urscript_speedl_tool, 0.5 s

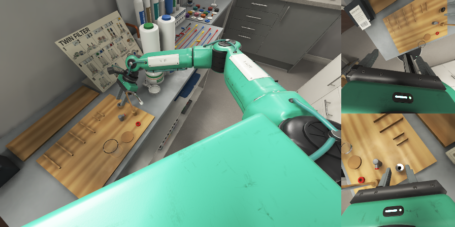R -257 523 423, -49 78 -39, -62 0 78, 41. L -419 201 115, 0 100 0, 90 0 43, 110. Base. Head -25 57. Camera 585, 0 84 55, 100 0 0

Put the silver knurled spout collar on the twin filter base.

speedl(in_tool([-0.012, 0.002, 0.022, 0.00, 0.00, 0.00]), a=5) # right
rq_move(160) # right
speedl(in_tool([0.000, 0.000, 0.000, 0.00, 0.00, 0.00]), a=5) # left
rq_move(0) # left
set_base([0.000, 0.000, 0.000])
set_head([0.00, 0.00])
